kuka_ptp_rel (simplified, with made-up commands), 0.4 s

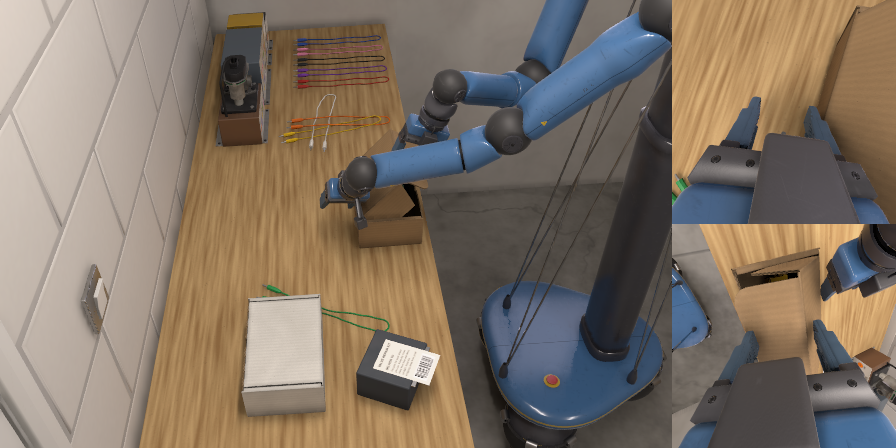R joints -36 16 99 -13 -97 -58, 520 43 1046, 38 0 -92, 92 0 38, 74. L joints -5 39 38 37 -62 -94, 698 47 948, 27 -55 -79, -96 -16 -22, 60. Torso joints 823. Base. Camera 707 1368 2056, 0 -75 -67, -100 5 -5

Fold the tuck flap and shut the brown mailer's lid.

R: PTP_REL {A1 -0.24, A2 -1.45, A3 -2.99, A4 -2.87, A5 8.51, A6 1.04}
R: GRIP(62.3)
L: PTP_REL {A1 0.07, A2 0.18, A3 -0.38, A4 0.13, A5 -0.03, A6 -0.10}
L: GRIP(60.2)
